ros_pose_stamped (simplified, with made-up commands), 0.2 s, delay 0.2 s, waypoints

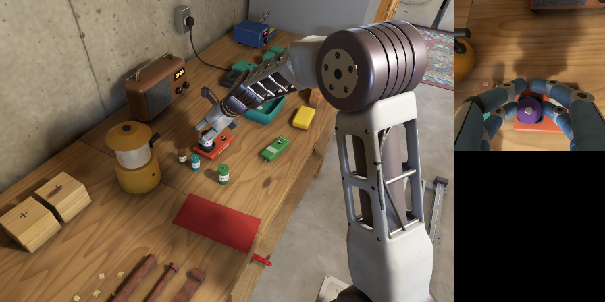R 880 -290 88, 60 1 -80, 1 -100 -1, 2, tips 18 -10 144, 18 8 142, -18 21 146, -18 -22 146. Camera 447 312 722, 36 -62 -70, -86 -51 1
pose: {position: {x: 0.8802, y: -0.2898, z: 0.0877}, orientation: {x: -0.949, y: -0.002, z: -0.314, w: 0.005}}
gripper: {position: 0.0020}
thumb: {thumb_x: 0.0184, thumb_y: -0.0104, thumb_z: 0.1435}
index: {index_x: 0.0184, index_y: 0.0076, index_z: 0.1419}
middle: {middle_x: -0.0184, middle_y: 0.0208, middle_z: 0.1461}
ring: {ring_x: -0.0184, ring_y: -0.0224, ring_z: 0.1465}

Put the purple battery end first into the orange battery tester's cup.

pose: {position: {x: 0.8804, y: -0.2896, z: 0.0884}, orientation: {x: -0.950, y: -0.002, z: -0.314, w: 0.006}}
gripper: {position: 0.0161}
thumb: {thumb_x: 0.0184, thumb_y: -0.0205, thumb_z: 0.1455}
index: {index_x: 0.0184, index_y: 0.0187, index_z: 0.1450}
middle: {middle_x: -0.0184, middle_y: 0.0189, middle_z: 0.1447}
ring: {ring_x: -0.0184, ring_y: -0.0189, ring_z: 0.1446}
